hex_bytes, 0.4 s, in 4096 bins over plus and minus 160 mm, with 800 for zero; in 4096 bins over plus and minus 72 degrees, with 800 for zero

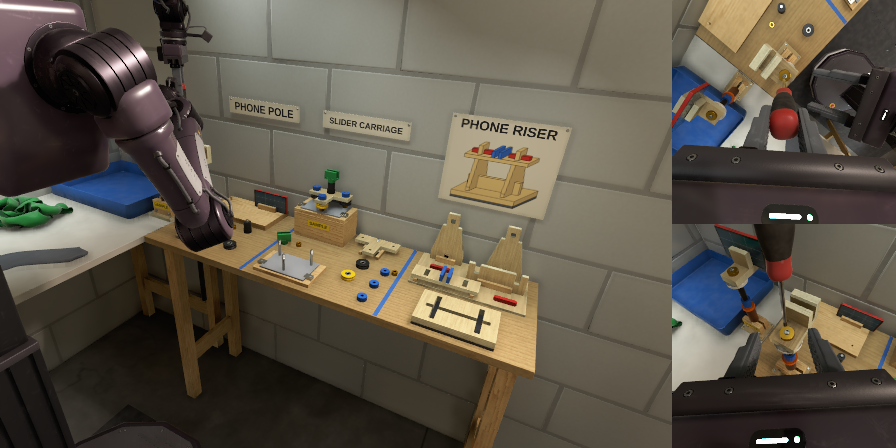R -428 290 1110, -15 57 81, 98 0 19, 54. L -437 174 1172, 0 100 0, 19 0 -98, 28. Base. Camera 649, 2 44 90, 100 -5 0

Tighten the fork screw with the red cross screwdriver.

80080080080080080083680C81188D800800800FF5800800800
